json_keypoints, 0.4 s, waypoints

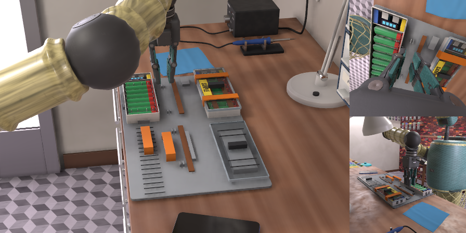R 657 260 70, 1 1 -100, 100 7 1, 20. Camera 618 -1033 713, 4 86 -51, 100 -6 -2
{"arm": {"points": [655.8, 259.4, 189.8, 636.7, 258.9, 69.7, 676.4, 261.8, 70.0]}}

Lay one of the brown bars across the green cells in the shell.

{"arm": {"points": [685.4, 239.3, 177.5, 666.5, 237.6, 57.3, 706.2, 240.5, 57.7]}}
